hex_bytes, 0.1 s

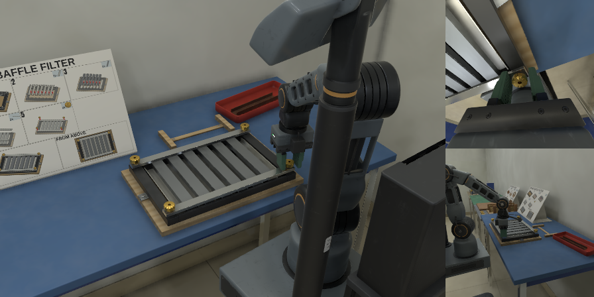R 180 715 1007, 0 100 -1, 97 0 26, 33. Base. Camera 766, 1 56 83, 100 -1 0

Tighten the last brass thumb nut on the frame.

8007FF8007F4802552A5A800800800
